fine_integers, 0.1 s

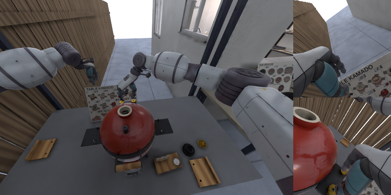R 644 239 297, 0 0 -100, -55 84 0, 26, tips 21 26 153, 22 91 155, 9 54 93. L 721 521 351, 0 0 -100, -93 -37 0, 34, tips 22 -31 153, 34 -85 154, 9 -85 154. Base. Head 12 41. Camera 188 17 731, 74 15 -66, 20 -98 0
64351,23853,29732,8994,-30080,-70,2646,2138,2565,15278,2204,9059,15452,864,5442,9260,72076,52066,35146,26034,-17576,-46,3351,2152,-3106,15294,3356,-8505,15449,875,-8489,15414,0,0,0,2013,7208

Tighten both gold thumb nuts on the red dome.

63700,26382,29720,11440,-29324,-54,2616,2162,2595,15276,2227,9086,15476,861,5453,9284,72087,52073,35193,26031,-17578,-28,3325,2163,-3101,15290,3347,-8510,15438,877,-8481,15418,10,18,0,1988,7208
